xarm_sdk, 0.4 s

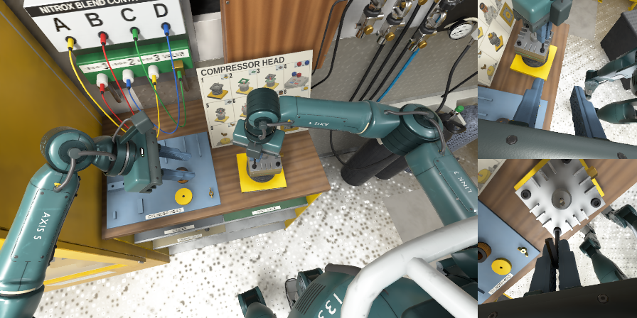R 459 50 202, -1 0 -100, -54 -84 0, 5. L 419 220 327, -1 -71 -71, -100 2 -1, 34. Base. Camera 190 168 807, 41 -11 -91, -26 -97 0
right.set_servo_cartesian([458.9, 49.8, 202.1, 179.9, 0.5, -32.8])
right.set_gripper_position(42)
left.set_servo_cartesian([418.7, 220.1, 327.1, -179.4, -45.1, -91.5])
left.set_gripper_position(261)
base.move(0.0, 0.0, 0.0)

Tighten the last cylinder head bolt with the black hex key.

right.set_servo_cartesian([458.2, 48.7, 202.1, 179.6, 0.3, -75.9])
right.set_gripper_position(0)
left.set_servo_cartesian([418.6, 220.0, 327.1, -179.3, -45.1, -91.5])
base.move(-0.2, 0.0, 0.0)
